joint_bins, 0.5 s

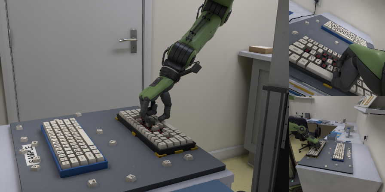R joints -33 27 103 -35 51, 298 -319 35, 7 12 -99, 89 -45 1, 4, tips 18 32 107, 18 58 109, 7 44 69, -10 42 61. Torso joints 930. Base. Camera 996 179 364, -76 -59 -28, -61 79 1

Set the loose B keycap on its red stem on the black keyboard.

128 128 128 128 128 31 128 122 130 127 135 129 128 128 128 128 128 128 128 128 128 128
